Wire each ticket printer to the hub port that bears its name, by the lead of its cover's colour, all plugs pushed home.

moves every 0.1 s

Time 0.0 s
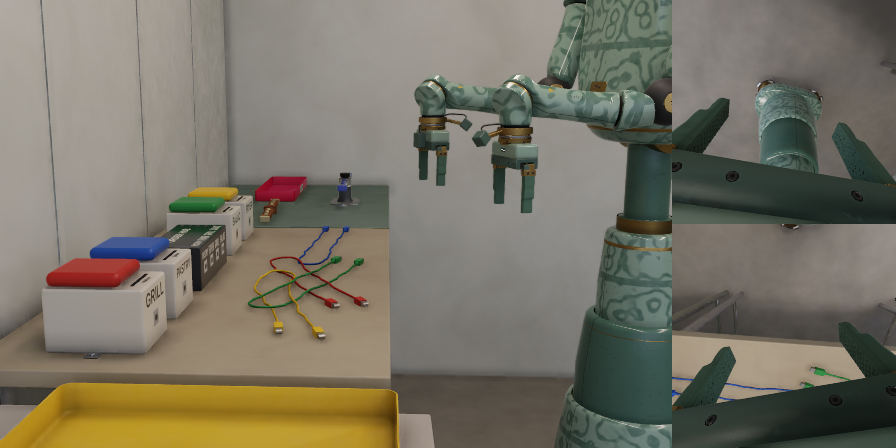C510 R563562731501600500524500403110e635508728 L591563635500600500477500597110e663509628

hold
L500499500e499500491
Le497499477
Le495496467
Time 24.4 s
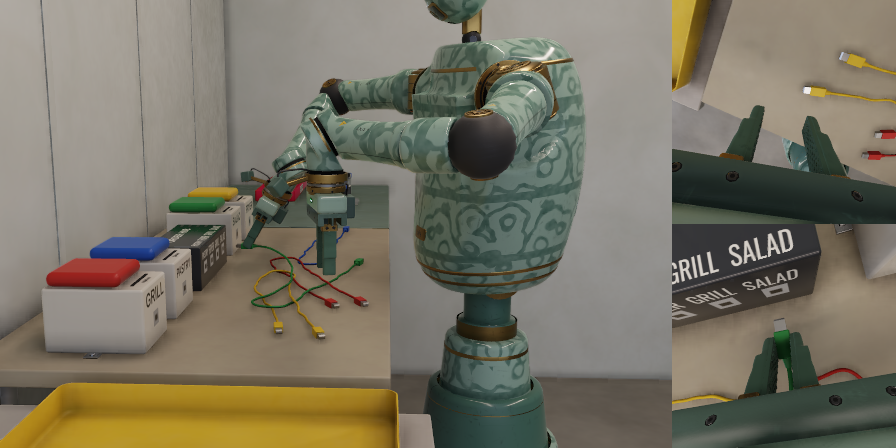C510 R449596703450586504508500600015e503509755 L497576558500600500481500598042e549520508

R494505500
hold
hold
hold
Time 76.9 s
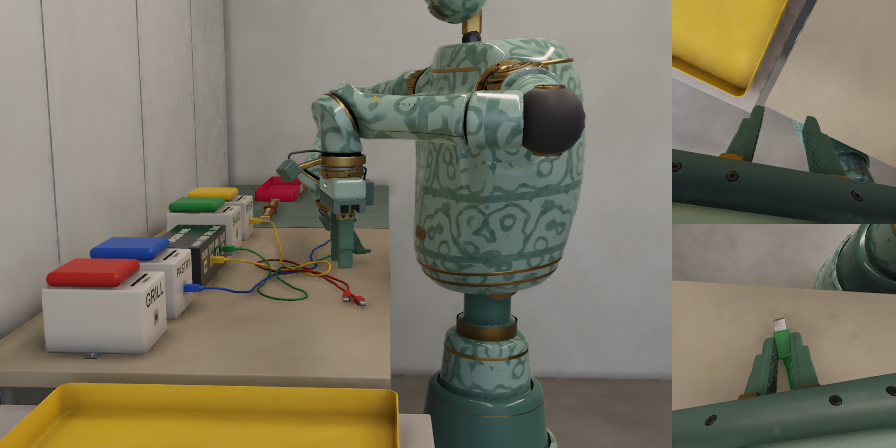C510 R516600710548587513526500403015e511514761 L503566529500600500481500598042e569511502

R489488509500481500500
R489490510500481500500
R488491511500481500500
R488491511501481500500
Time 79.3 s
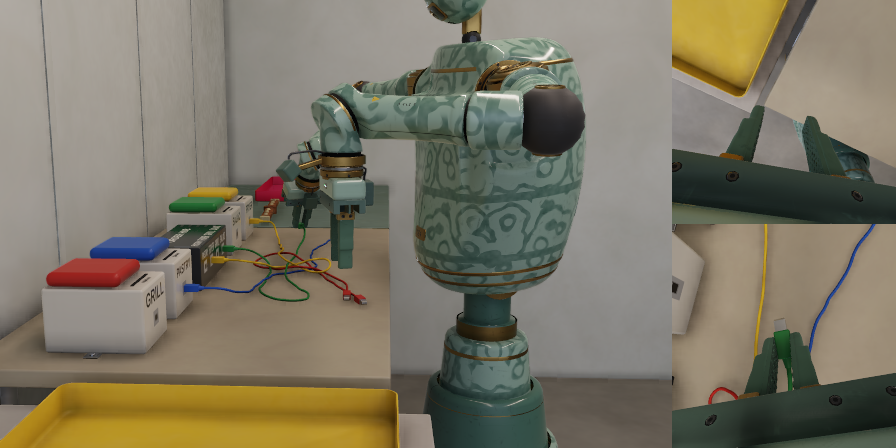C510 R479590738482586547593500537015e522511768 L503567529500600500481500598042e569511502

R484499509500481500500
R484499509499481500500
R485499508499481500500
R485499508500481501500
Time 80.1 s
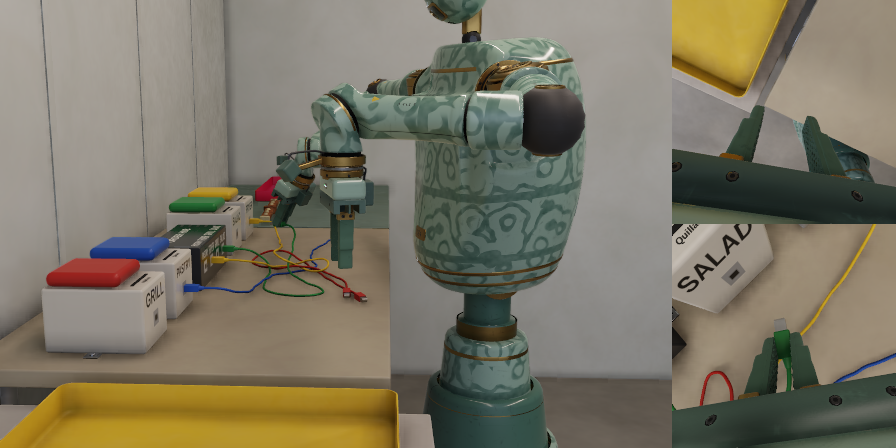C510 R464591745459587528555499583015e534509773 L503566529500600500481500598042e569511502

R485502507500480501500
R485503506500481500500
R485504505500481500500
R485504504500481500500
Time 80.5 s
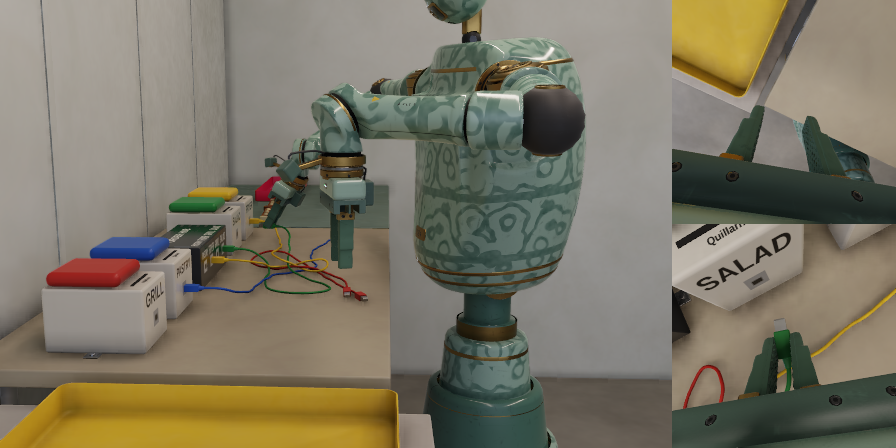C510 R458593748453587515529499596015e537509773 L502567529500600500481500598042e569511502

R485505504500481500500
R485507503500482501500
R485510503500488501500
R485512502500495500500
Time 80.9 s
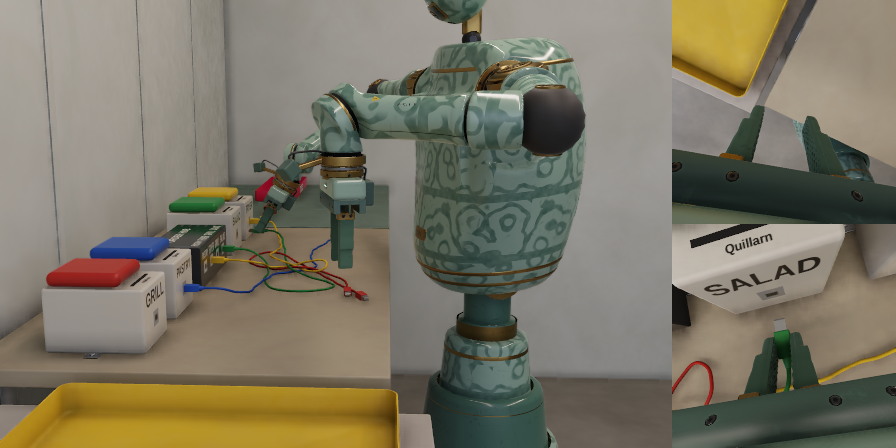C510 R451596749450587505509500600015e535510773 L503566529500600500481500598042e569511502

R491508501
R497503501
hold
hold
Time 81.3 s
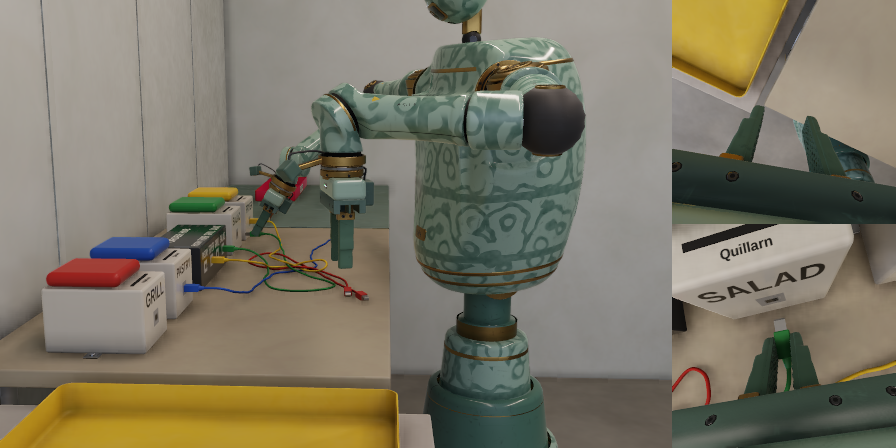C510 R450598750450587504508500600015e532510772 L503566529500600500481500598042e569511502

R496499498
R491499497
R491499498
R493499500
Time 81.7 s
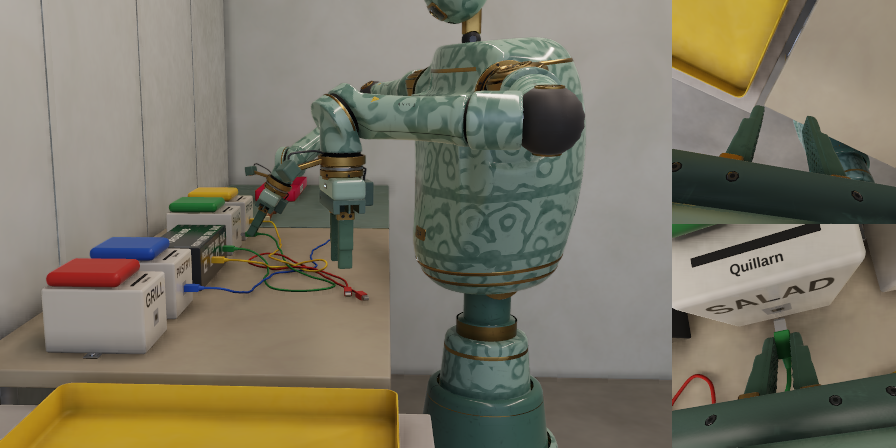C510 R447598749450587504508500600015e530511771 L502567529500600500481500598042e569511502

R494499501
R493499501
R492499500
R492500501500500501500
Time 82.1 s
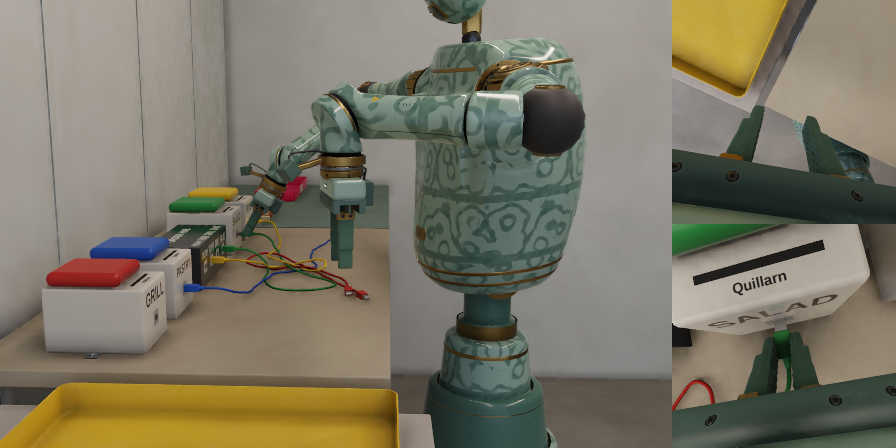C510 R444598749451587504509500600015e527511770 L503566529500600500481500598042e569511502

R492499501
R490499501
R487499501
R487499501500500502500
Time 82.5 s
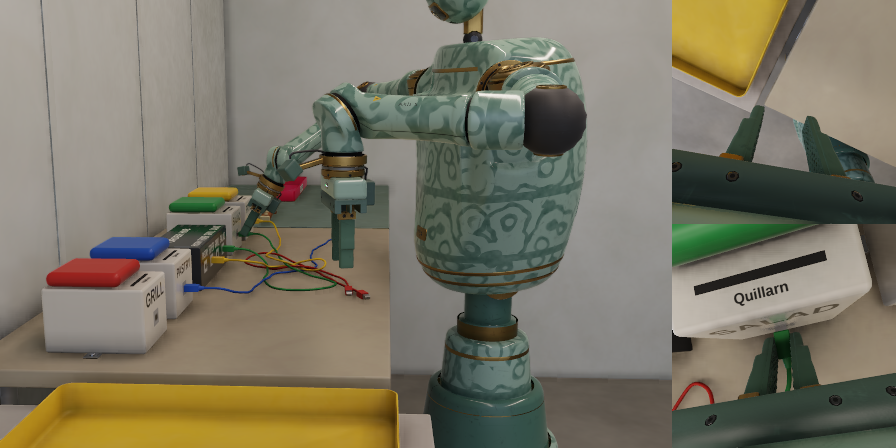C510 R442598749451587504508500600015e526511769 L503566529500600500481500598042e569511502

R486499501500500503500
hold
R492499501
R498499500500500501500
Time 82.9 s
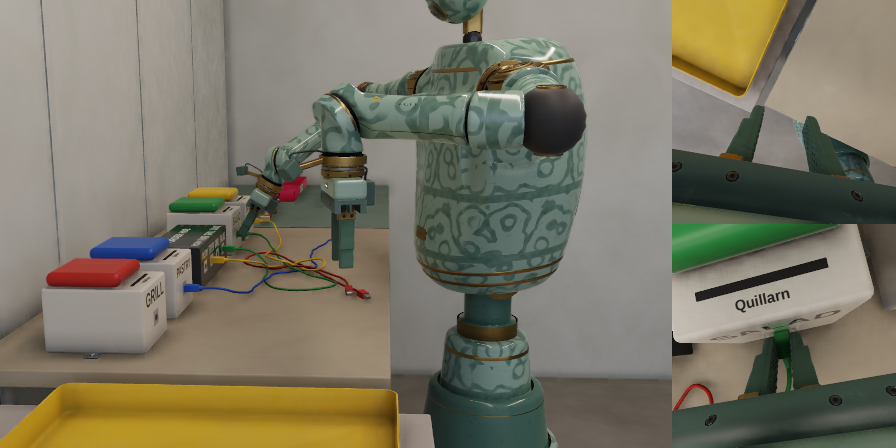C510 R441598750450587504508500600015e525511769 L503566529500600500481500598042e569511502

R501499500
hold
R500499499
hold
R500499499500500500527
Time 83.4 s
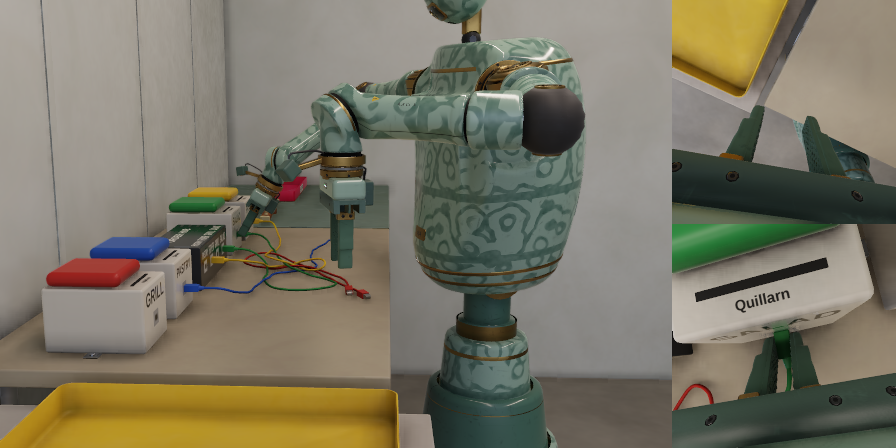C510 R441598750451587505509500600015e525511769 L502566529500600500481500598042e569511502

hold
hold
hold
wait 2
R502498500
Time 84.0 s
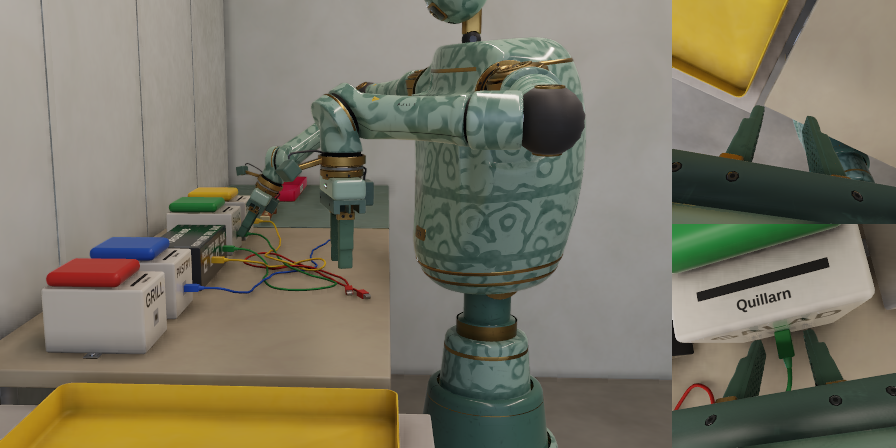C510 R441598749451587505509500600042e526511769 L503566529500600500481500598042e569511502

R505490499
R510480496500499500500
R518474487500493500500
R524474477500487500500
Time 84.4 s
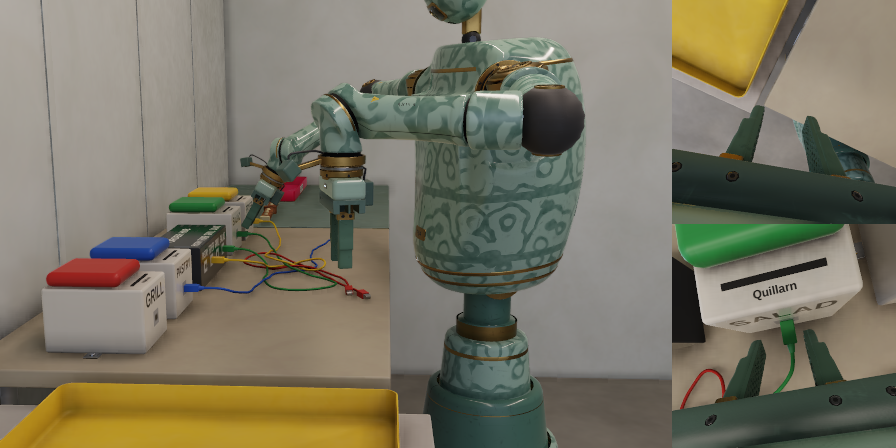C510 R444592748451587504507500600042e532509772 L502567529500600500481500598042e569511502

R526479469500484500500
R526486464500483500500
R525491461499482500500
R525495460499481500500
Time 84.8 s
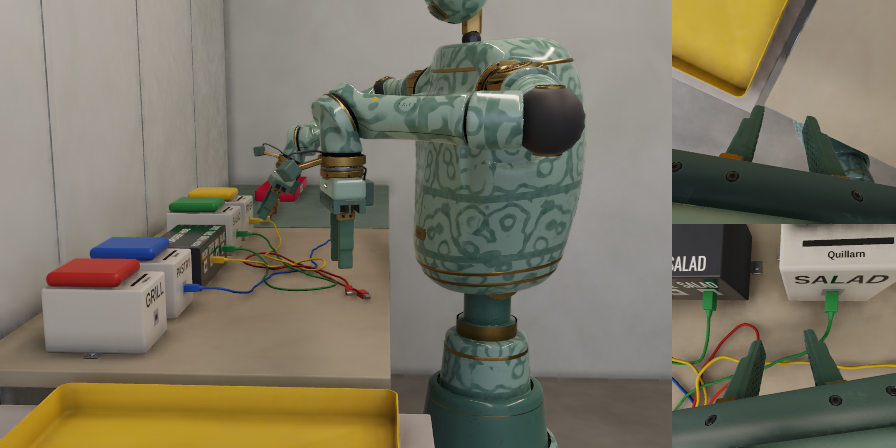C510 R455584734451587492483499599042e539508774 L503567529500600500481500598042e569511502

R525498459500481500500
R524500459500481500500
R524501458499482500500
R524501459499482499500
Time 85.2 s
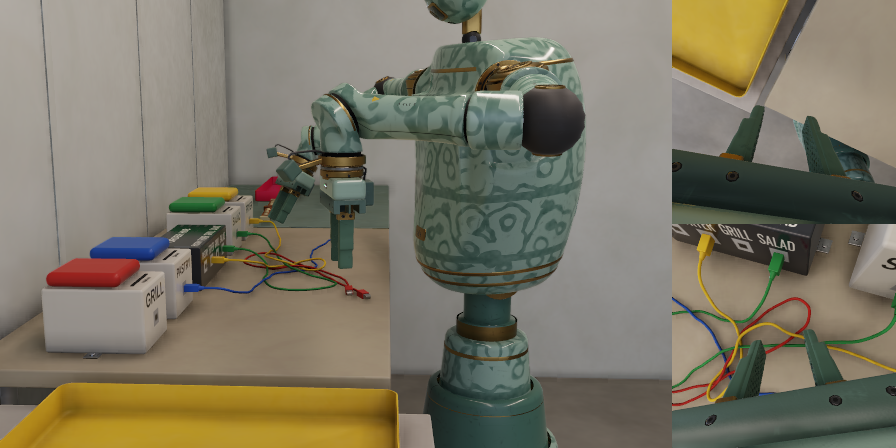C510 R466583714455586477454499589042e539508774 L503567529500600500481500598042e569511502

R524501459500482499500
R524501459500481500500
R525502459499481500500
R525502460499482500500
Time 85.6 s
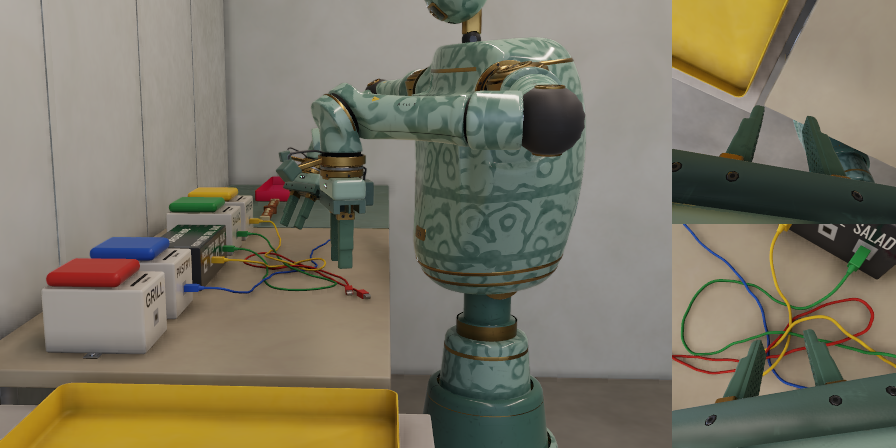C510 R476584696464586465431500572042e533510772 L503566529500600500481500598042e569511502

R525503460500482500500e475503491
R525504460500482500500
R524504461500482500500
R525505461500482499500
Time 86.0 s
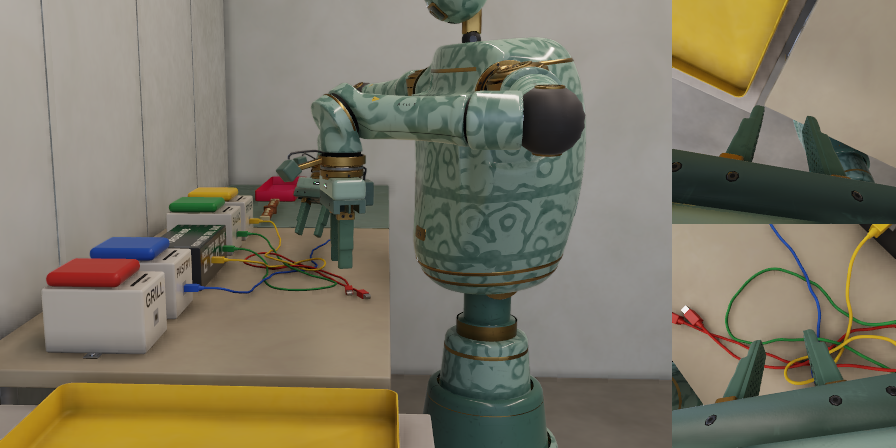C510 R485585681472587458416499554042e521512767 L503566529500600500481500598042e569511502

R525506461499482499500
R525507461499482500500
R525508461500482500500
R524509462500482500500
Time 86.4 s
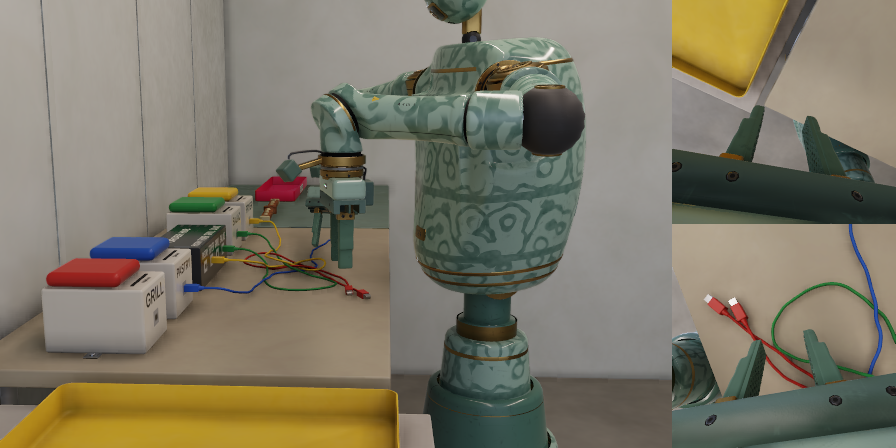C510 R497589661487587452404500526042e506517756 L503566529500600500481500598042e569511502

R524511462500482500500
R523512464499482500500
R519510472499486500500
R513507481500490500500
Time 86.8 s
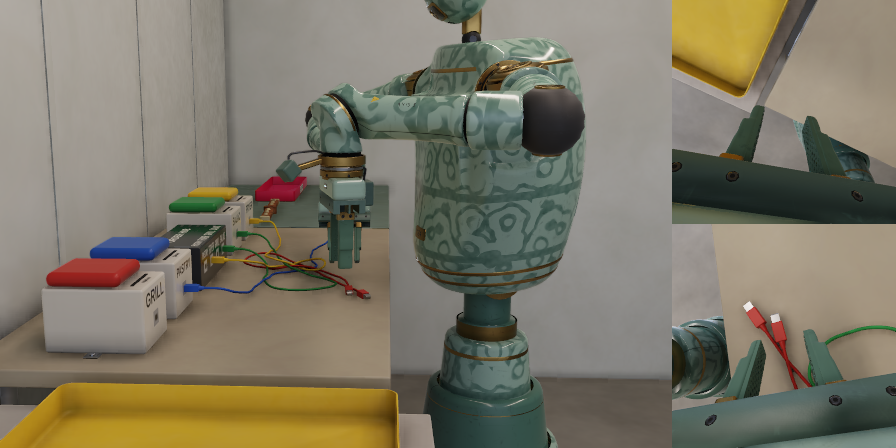C510 R506593647498586450400500503042e494523742 L502567529500600500481500598042e569511502

R507503491
hold
hold
hold
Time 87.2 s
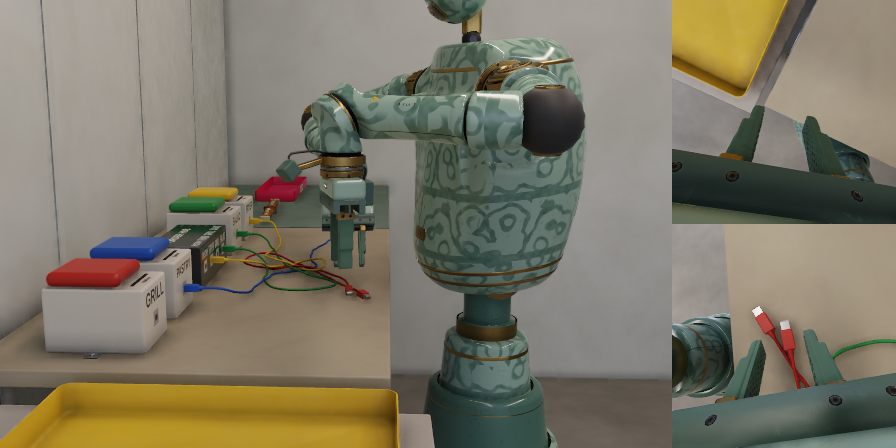C510 R508595644501587450400500497042e493524739 L503566529500600500481500598042e569511502

R500505499500500499480
R499511498500499499500
R499515498
R499517498
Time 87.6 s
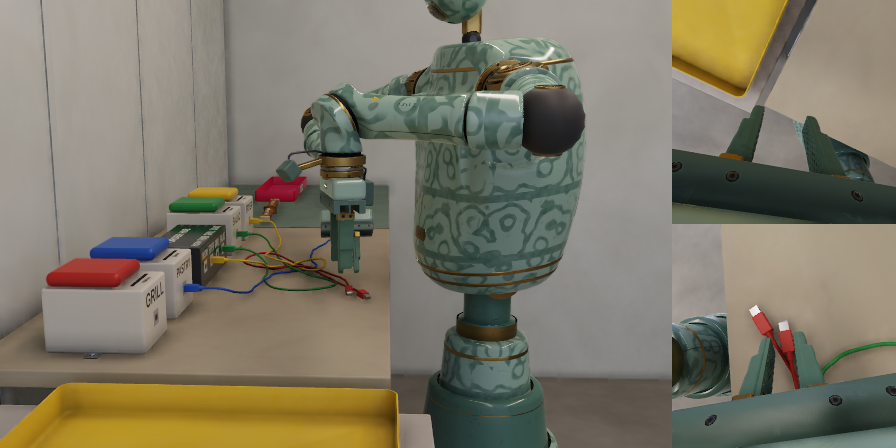C510 R508599643502587450400501496022e493526737 L503567529500600500481500598042e569511502

R500518498
R500517498
R500512498
R500507499
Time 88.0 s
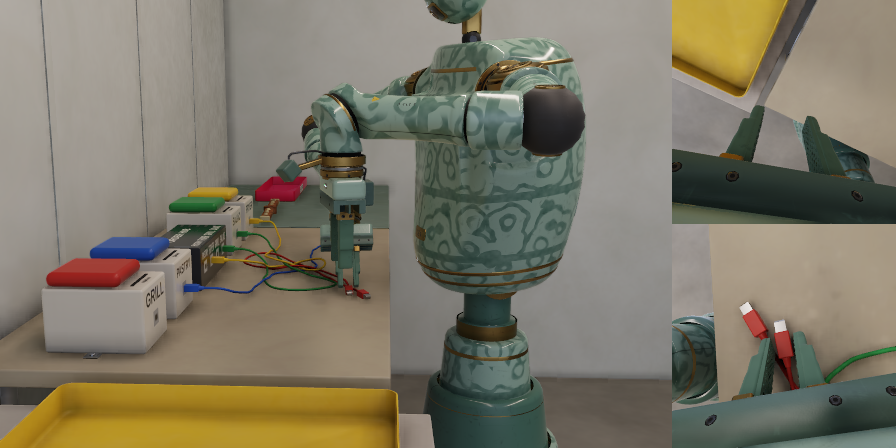C510 R508606642502587450400501496022e493531735 L503567529500600500481500598042e569511502

R500503500
hold
hold
hold
R500500500500500500478
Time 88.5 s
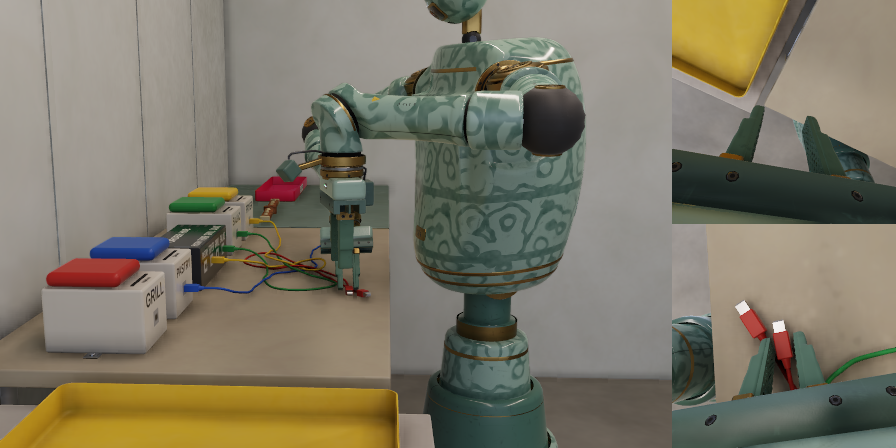C510 R508607642502587450400501496022e493531735 L503567529500600500481500598042e569511502

hold
hold
hold
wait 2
R498494502
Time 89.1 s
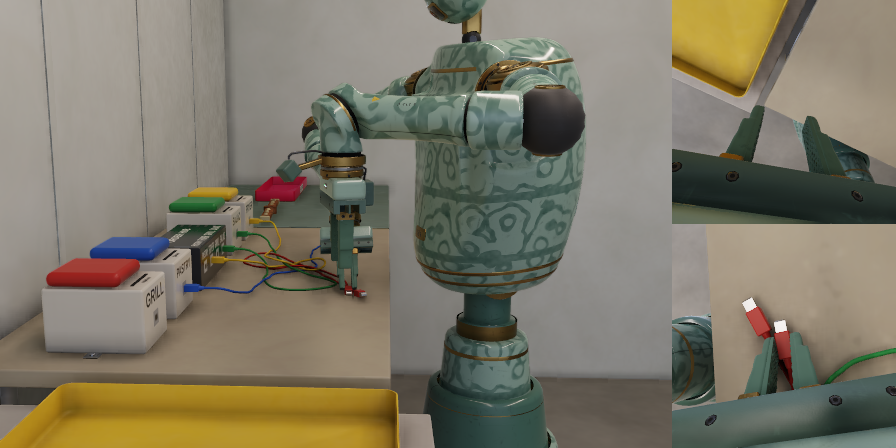C510 R508607642502587450400501496014e493531735 L503567529500600500481500598042e569511502

R495484505
R490478508500504500500
R486479510500511500500
R482481512500516500500
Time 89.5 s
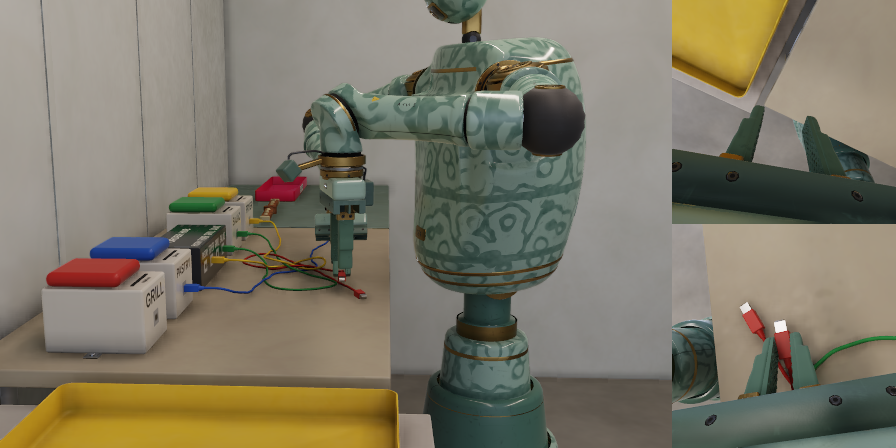C510 R503599645499587450400501504014e494525740 L502567529500600500481500598042e569511502

R481484514500518500500
R480487515501519500500
R479489516501519500500
R477491517500518501500
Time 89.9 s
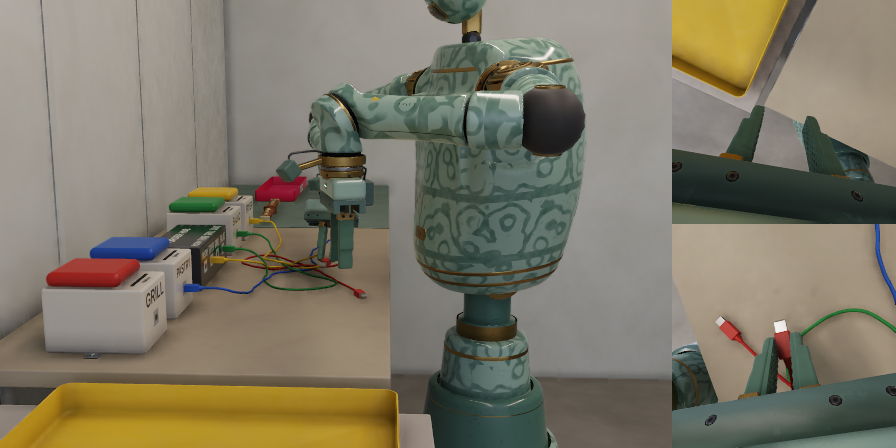C510 R495593652485587453405501532014e498523747 L503567529500600500481500598042e569511502

R477493518500518501500
R478494518500519500500
R478495518500519500500
R477496518501518500500
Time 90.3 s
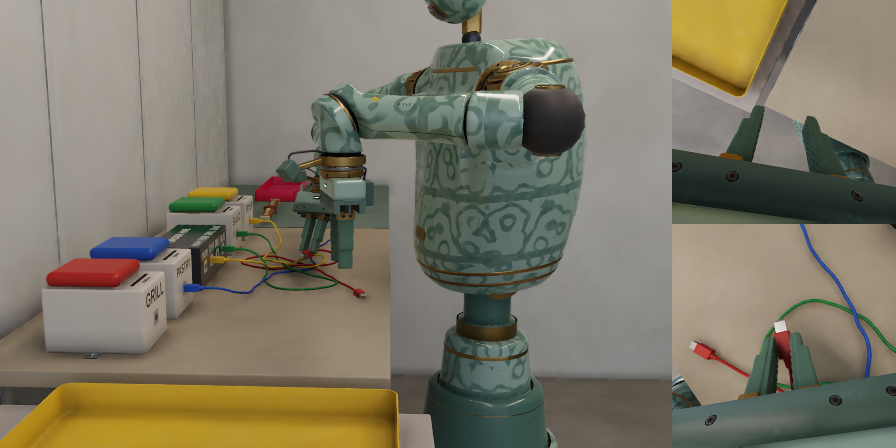C510 R485590660472587458417501556014e502521752 L503567529500600500481500598042e569511502

R477497519501518500500
R477498519500519501500
R477499519500519501500
R478499519500519500500
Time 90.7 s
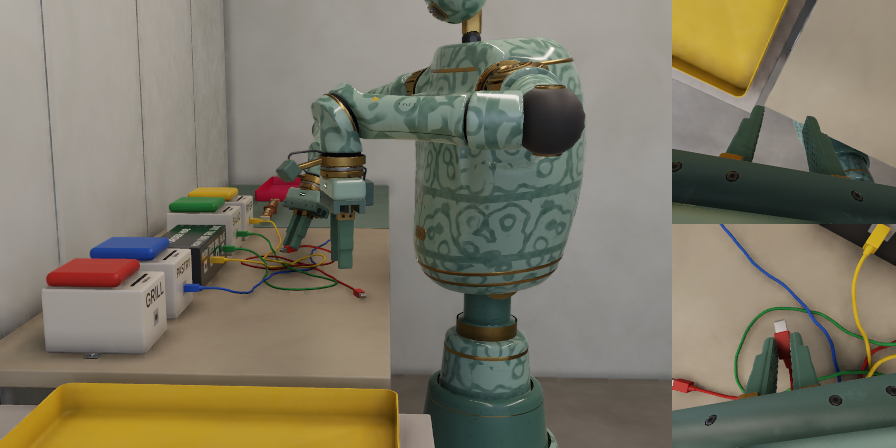C510 R476589667463587467434500575014e505520754 L503567529500600500481500598042e569511502

R478499520500518500500
R478499520501518500500
R478500519501519500500
R478500518500519500500
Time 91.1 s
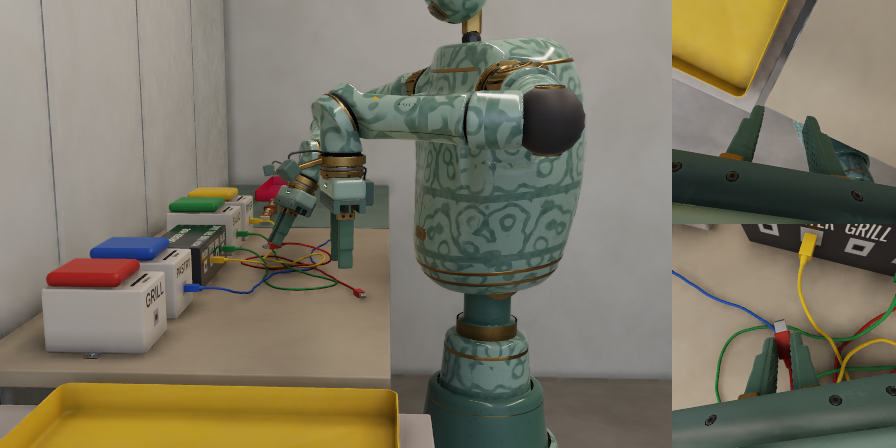C510 R465589676455587480460500592014e505520755 L503566529500600500481500598042e569511502

R477501518500518500500
R477503518501518500500
R477505516501519501500
R478507515500519501500
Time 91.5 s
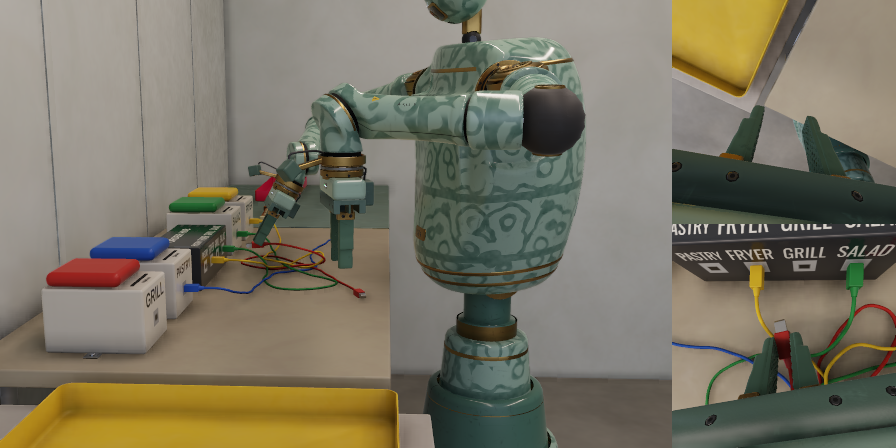C510 R455591684451587494487500599014e504520753 L503566529500600500481500598042e569511502

R478509513500518500500
R479511510500514500500
R480513507500507500500
R486511503500502500500
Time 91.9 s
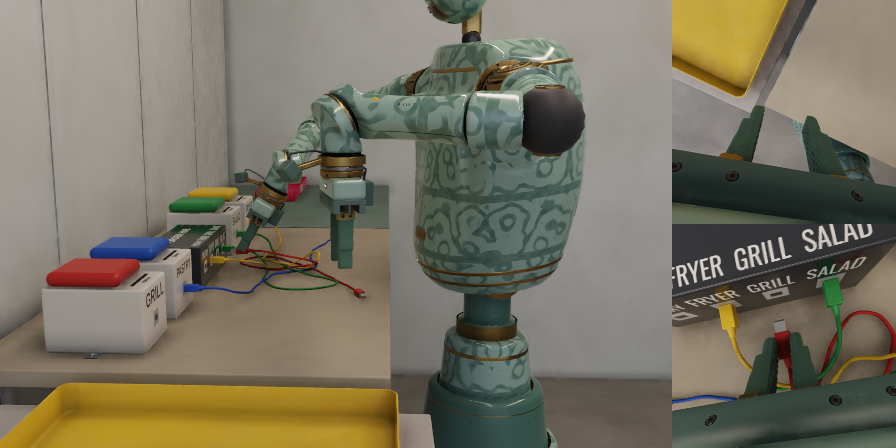C510 R447595688451587503507500600014e500523749 L502567529500600500481500598042e569511502

hold
hold
hold
R500499501
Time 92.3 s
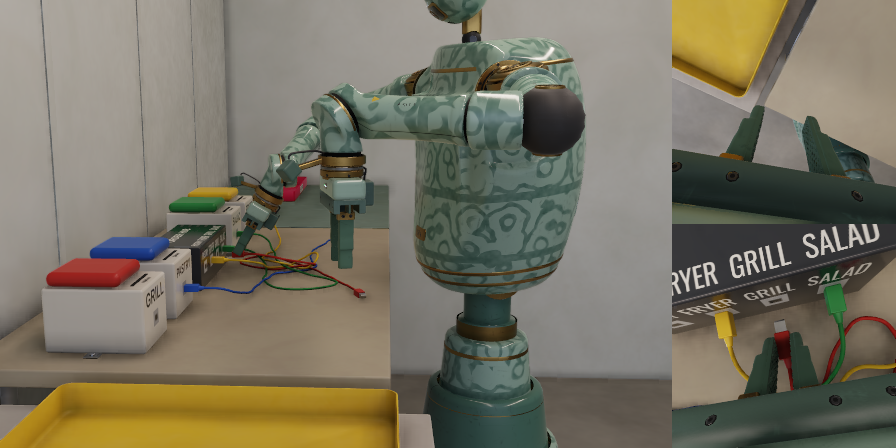C510 R445597689451587504508500600014e500523749 L503566529500600500481500598042e569511502

hold
hold
R496499500
R491499500
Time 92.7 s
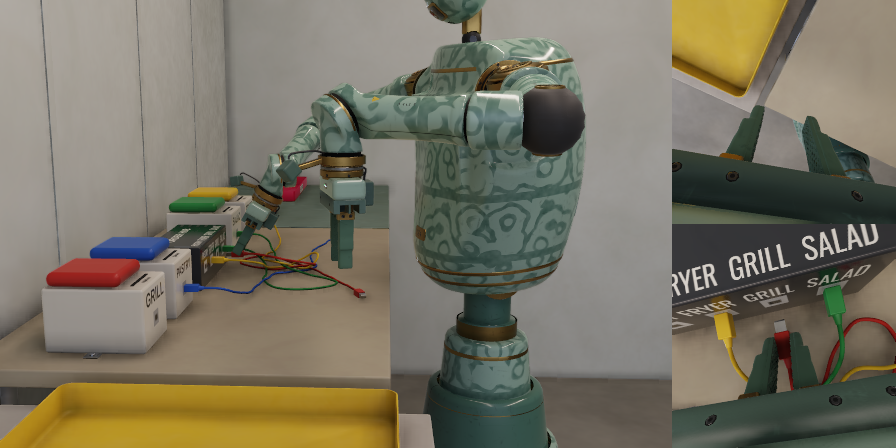C510 R444597689451587504508500600014e500523749 L503566529500600500481500598042e569511502

R490499500
R492499501
R494500501
R494500501
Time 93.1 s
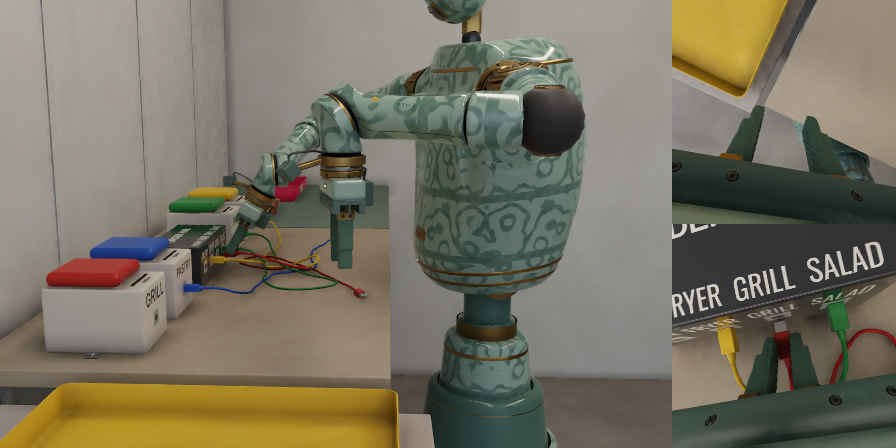C510 R440597689451587504508500600014e499523747 L503566529500600500481500598042e569511502

R493500501500500501500
R492499501
R491499501
R488499501501500502500
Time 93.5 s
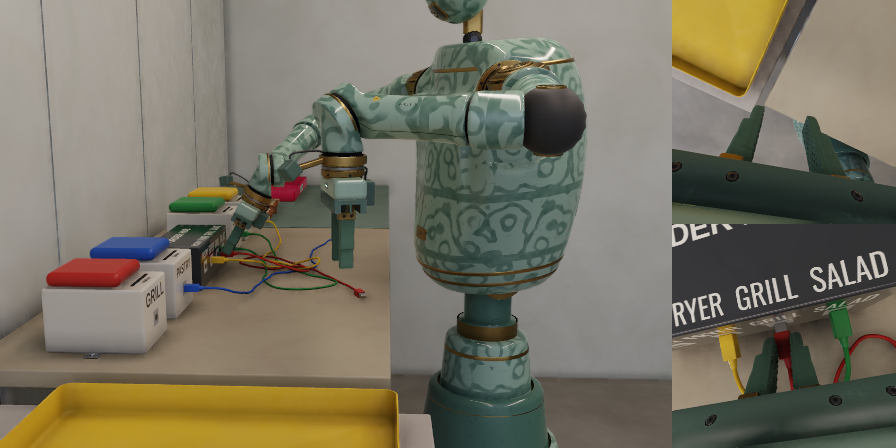C510 R438597689451587503507500600014e498523747 L503566529500600500481500598042e569511502

R485500502e496498496
R482500502
R480500503
R480500503501501505500
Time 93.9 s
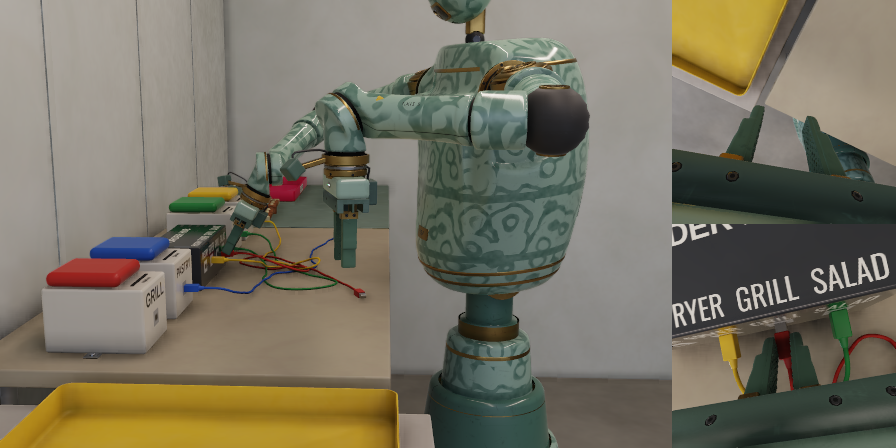C510 R438597689453588503507500600015e497522746 L504566529500600500481500598042e569511502

R486500502501501505500
R495500502501500503500
R496500501500500502500
hold
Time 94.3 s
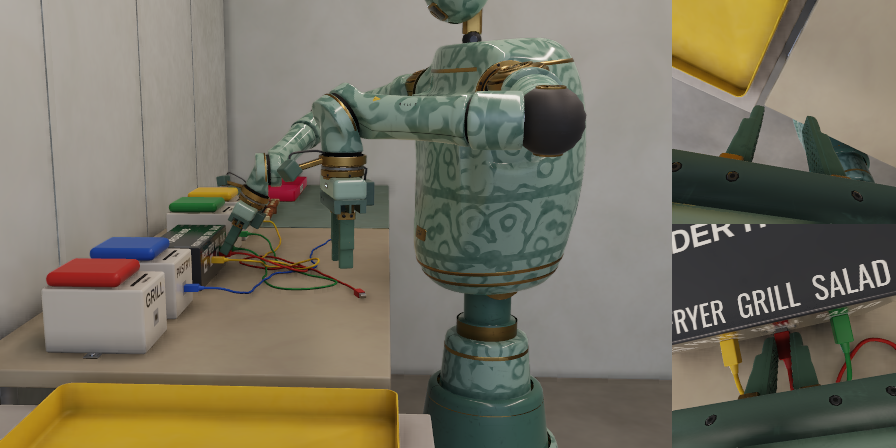C510 R437597690451587504508500600014e497522746 L503566529500600500481500598042e569511502

hold
R492500501501500503500
R489500501
R486500502500500504500
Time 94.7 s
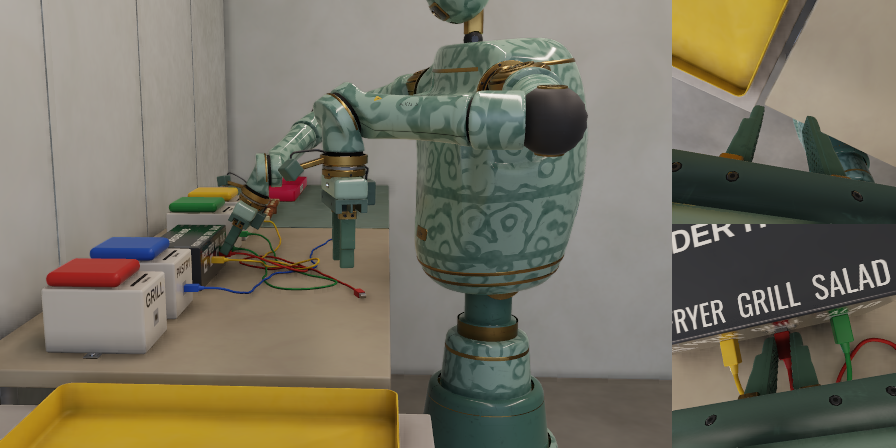C510 R437597690451587504508500600014e497523746 L503566529500600500481500598042e569511502

R483500502500500505500
R482500502
R484500502
R492500502
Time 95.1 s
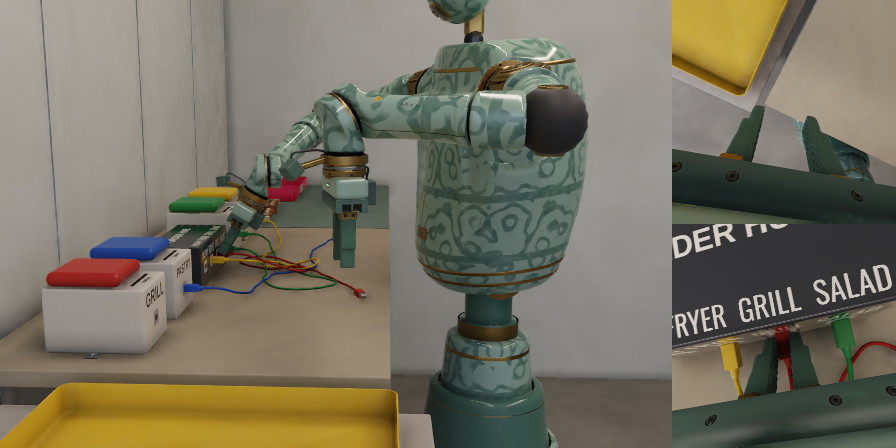C510 R436597690449586504507500600014e497523746 L503566529500600500481500598042e569511502

R499499501500500502500
R500499501
hold
hold
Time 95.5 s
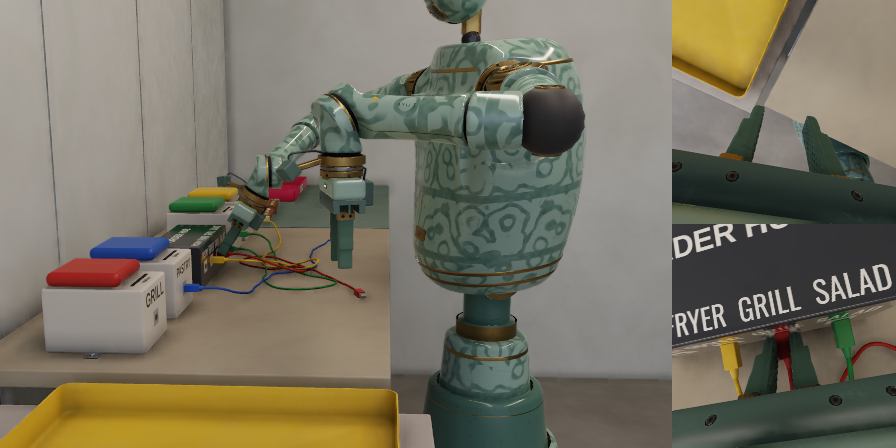C510 R436597690449586503507500600014e498523746 L503566529500600500481500598042e569511502

hold
R499499500501501500528
hold
R500500500500500500500
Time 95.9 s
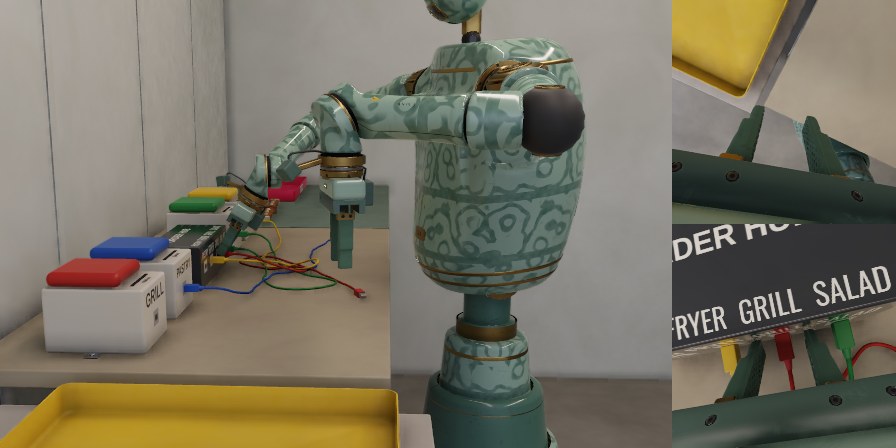C510 R435597690449586504508500600042e497523746 L502567529500600500481500598042e569511502

hold
hold
R501499500
R502498500
R505490501
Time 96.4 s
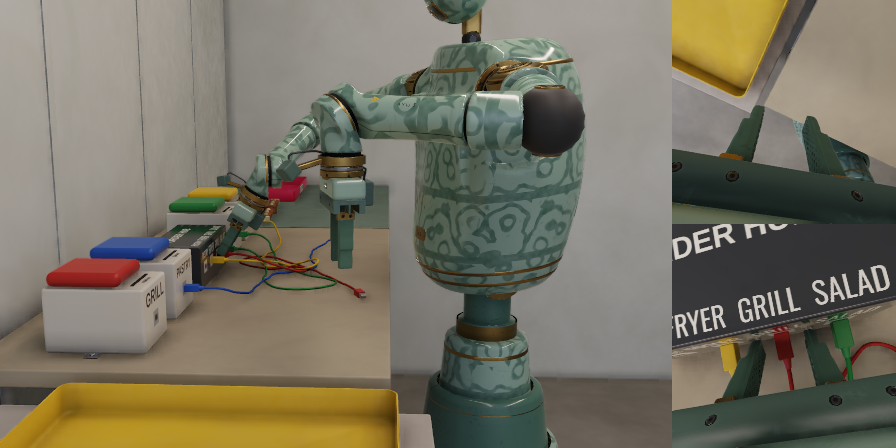C510 R436597690449586504508500600042e498523746 L502567529500600500481500598042e569511502

R510480504500501500500
R518474513500506500500
R524473523500513500500
R526478532500517500500
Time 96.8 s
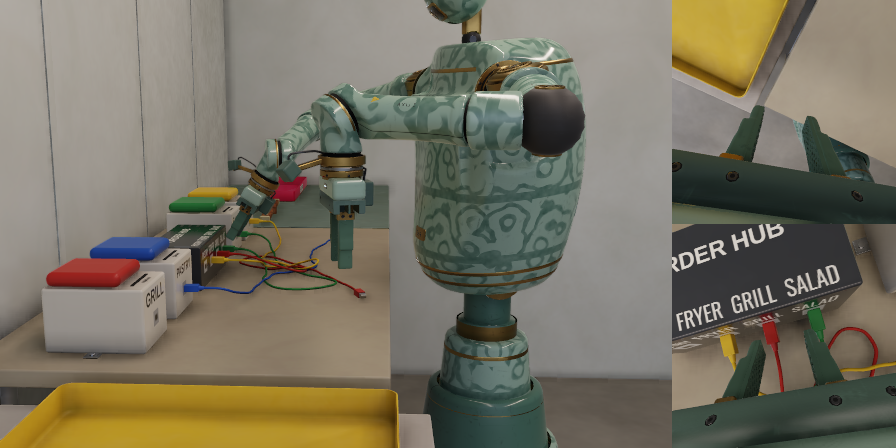C510 R443587695449586509517500599042e502518752 L502567529500600500481500598042e569511502

R526486537500518499500
R525492540500518499500
R524496542500519500500
R524499543501519500500
